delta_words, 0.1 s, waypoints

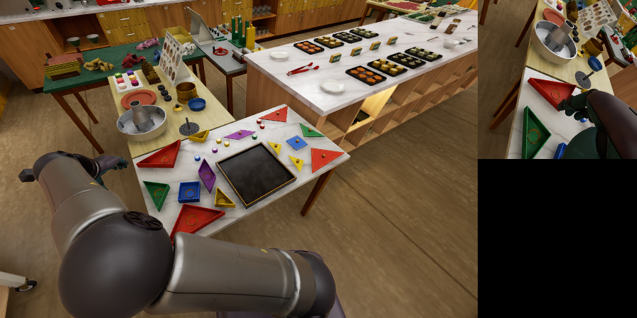R -415 541 363, 0 100 0, -16 0 99, 96, tips 15 -12 123, 21 106 124, 4 106 125, -13 107 122, -28 104 102. Base. Camera 825, 0 76 65, 100 0 0

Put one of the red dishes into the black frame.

R near 1 tipaway 0 B548468544
